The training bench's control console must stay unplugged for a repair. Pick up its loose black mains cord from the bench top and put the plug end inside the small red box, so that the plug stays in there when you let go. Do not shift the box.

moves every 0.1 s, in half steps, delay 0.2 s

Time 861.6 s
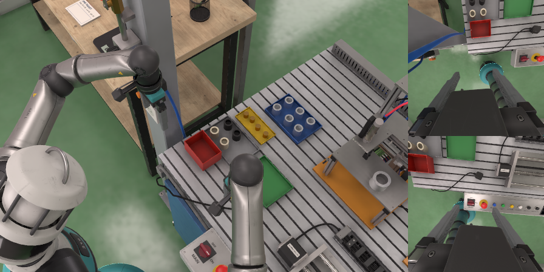C561 R520748337500600500560500420080e515715274 L466743403500600500560500420080e405711410

hold
L510510492500504498500e504496499
L524526481501510496500e502490498
L539542471501518494500e513492497
L546552465501522494500e517494495
L554560458502524492500e526502493
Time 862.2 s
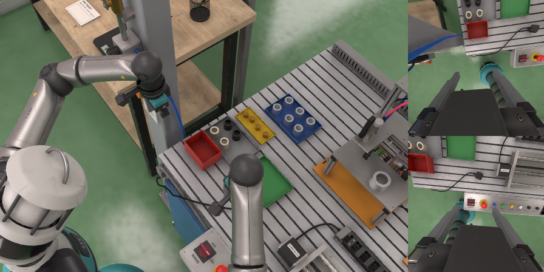C561 R520748337500600500560500420080e515715274 L469747400501600501556500417080e405710410

L560562455502526490460e535514491
L563566454502528490460
L563568452502528490460
L561568451502528490460
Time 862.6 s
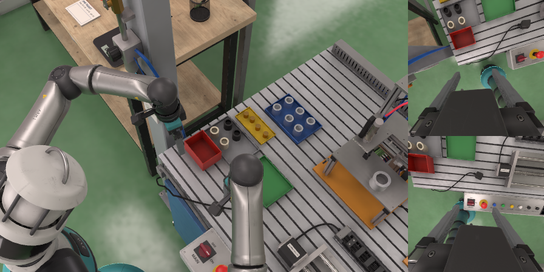C561 R520748337500600500560500420080e515715274 L481760391507600501539498408073e411711408

L561568451502528490467
L563568452502526488500
L563568452502526488500
L561568453502528490500
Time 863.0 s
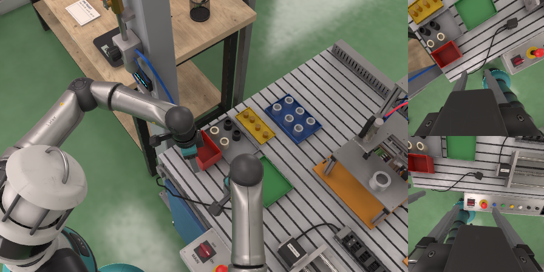C561 R520748337500600500560500420080e515715274 L494775380514599501519498402037e422718404

L558572455500528490500
L555576460502528490500
L552578468502526490500
L544574474502522490500
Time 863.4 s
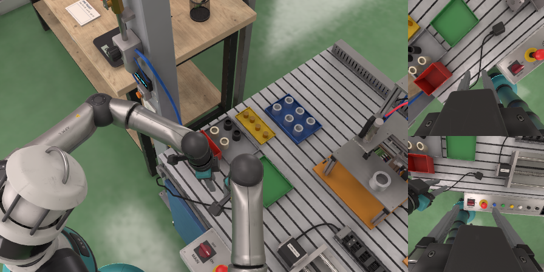C561 R521748337500600500560500420080e515715274 L507790370521598498498498400026e431726398

L535570481502514492500
L527560487501508496500
L520550494
L513538497
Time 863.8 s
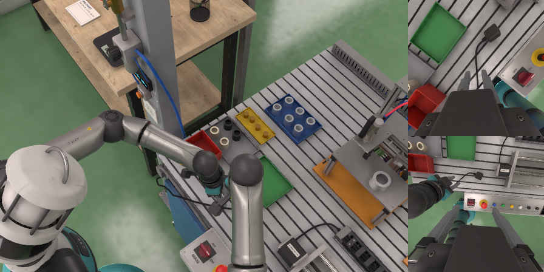C561 R520748337500600500560500420080e515715274 L516806365525597496483500401026e437735390

L509528498
L504516499
L502506500
hold
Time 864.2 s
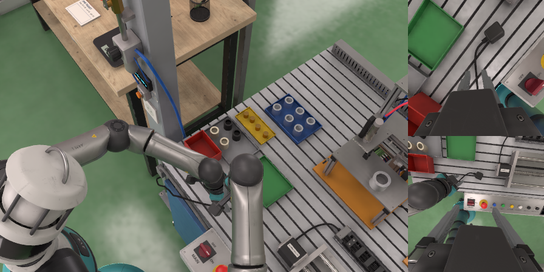C561 R520748337500600500560500420080e515715274 L518814364525597496483500402026e440739386

hold
L500500500
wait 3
L500504500
L502510498
L502512498
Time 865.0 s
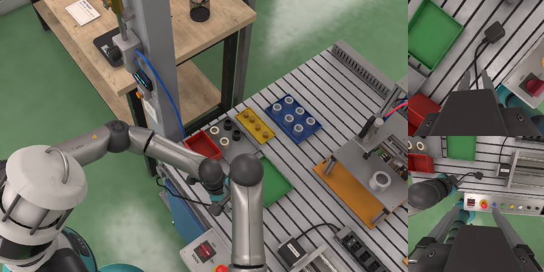C561 R520748337500600500560500420080e515715274 L518814364526597496483500401026e440740385

L502510498
L502510500
L502512498
L502510498
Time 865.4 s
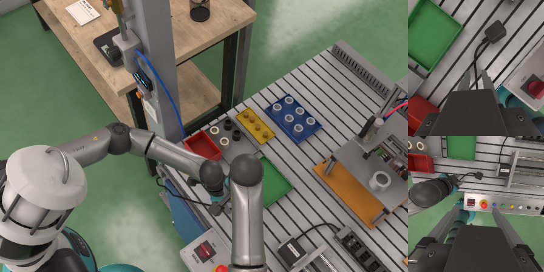C561 R520748337500600500560500420080e515715274 L519816364526597496483500401026e441741384

L502510498
L502508500
L502508500
L502506500
